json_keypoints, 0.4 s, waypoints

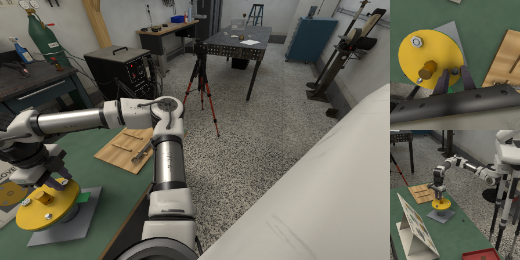R 671 158 133, -1 0 -100, 83 -56 0, 29. Base. Camera 237 -49 574, 59 -43 -68, -59 -81 0
{"arm": {"points": [671.2, 158.5, 253.0, 650.5, 171.9, 133.1, 690.7, 144.8, 133.0]}, "base": [0.0, 0.0, 0.000]}

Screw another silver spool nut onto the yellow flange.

{"arm": {"points": [671.7, 158.9, 252.4, 648.1, 150.0, 132.5, 693.5, 167.3, 132.2]}, "base": [-0.2, 0.1, 0.000]}
